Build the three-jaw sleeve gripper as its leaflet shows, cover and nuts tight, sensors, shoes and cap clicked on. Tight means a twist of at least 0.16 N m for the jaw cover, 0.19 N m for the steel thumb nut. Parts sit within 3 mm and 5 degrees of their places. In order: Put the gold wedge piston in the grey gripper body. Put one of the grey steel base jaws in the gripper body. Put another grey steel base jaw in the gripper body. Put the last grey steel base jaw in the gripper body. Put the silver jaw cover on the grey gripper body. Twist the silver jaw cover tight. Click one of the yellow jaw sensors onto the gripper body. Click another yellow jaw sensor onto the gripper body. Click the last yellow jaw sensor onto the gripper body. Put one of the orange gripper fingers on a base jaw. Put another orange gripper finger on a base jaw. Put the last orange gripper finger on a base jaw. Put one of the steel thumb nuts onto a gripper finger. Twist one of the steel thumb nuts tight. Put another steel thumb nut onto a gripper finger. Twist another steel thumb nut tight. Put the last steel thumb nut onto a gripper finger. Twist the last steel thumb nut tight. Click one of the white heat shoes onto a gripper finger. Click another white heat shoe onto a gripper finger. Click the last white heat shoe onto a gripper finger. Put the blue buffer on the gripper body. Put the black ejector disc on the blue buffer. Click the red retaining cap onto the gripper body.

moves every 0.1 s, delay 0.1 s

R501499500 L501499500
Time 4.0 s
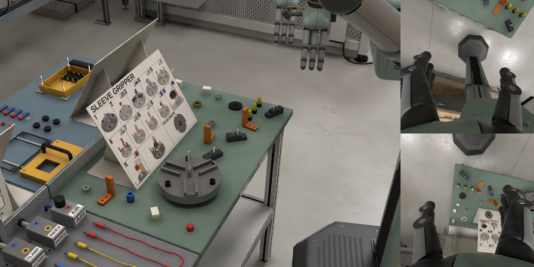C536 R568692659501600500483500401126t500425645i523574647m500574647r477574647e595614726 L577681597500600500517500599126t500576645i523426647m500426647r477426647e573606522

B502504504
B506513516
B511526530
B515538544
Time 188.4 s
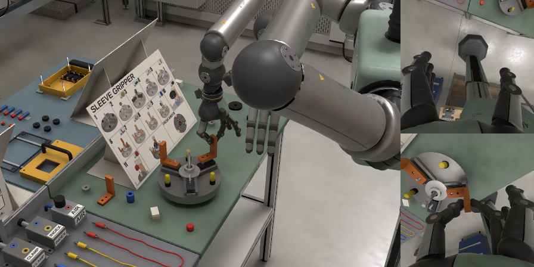C536 R507743575503600500583497556005t500487644i523578645m500511646r477578645e549632619 L532671489500600500525500597126t500576645i523426647m500426647r477426647e522596415

R501503500
R501504500
R501504499
R501503499
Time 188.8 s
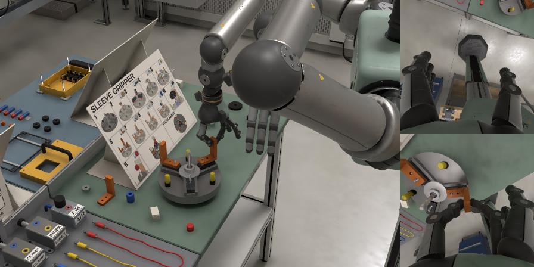C536 R507745575503600500583497556005t500487644i523578645m500511646r477578645e548633619 L532671489500600500525500597126t500576645i523426647m500426647r477426647e522596415

R501503500
hold
hold
hold
hold
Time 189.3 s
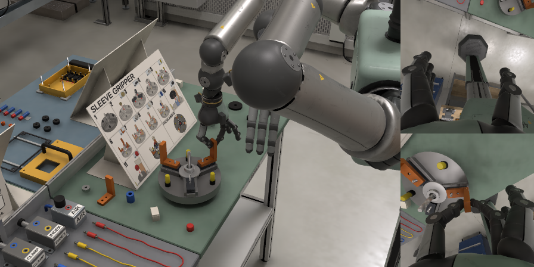C536 R507746575503600500583497556005t500487644i523578645m500511646r477578645e548634619 L532671489500600500525500597126t500576645i523426647m500426647r477426647e522596415

hold
R502500500
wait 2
R501500501
hold
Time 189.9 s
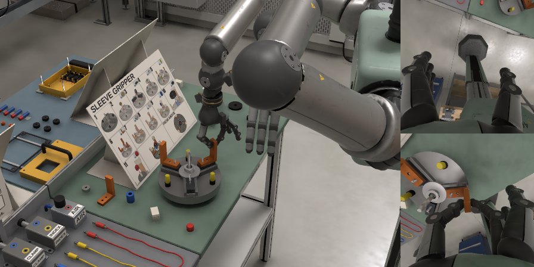C536 R507746575503600500583497556005t500487644i523578645m500511646r477578645e548634619 L532671489500600500525500597126t500576645i523426647m500426647r477426647e522596415

R501500500
R501500500501500500500t500516493m500476488
Rt500506497m500490496
R501500500500501500500t500499500m500500501
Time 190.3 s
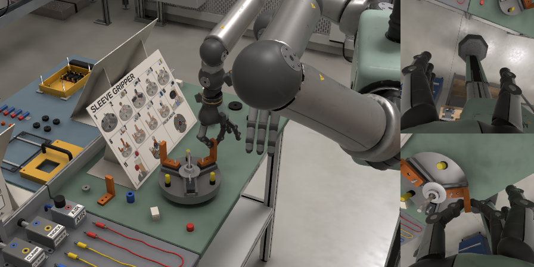C536 R507746575503600501583497556006t500487644i523578645m500511646r477578645e548634619 L532671489500600500525500597126t500576645i523426647m500426647r477426647e522596415

Rm500501500
R501499500500499500500t500499500
Rt500499500m500500499
R501498500t500497500i500502499m500502499r500502499
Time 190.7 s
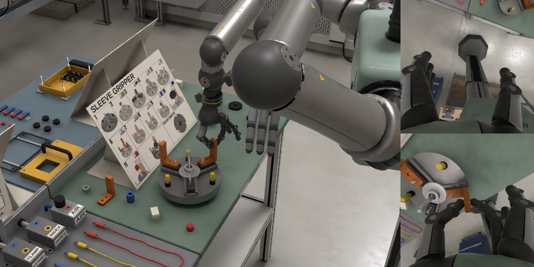C536 R507746575503600501583497555009t500486644i523578645m500513647r477578645e548634619 L532671489500600500525500597126t500576645i523426647m500426647r477426647e522596415

Rt500494500i500508496m500506499r500508496
Rt500493500i500514492m500506500r500513493
Rt500496500i500514492r500517490
Ri500513492
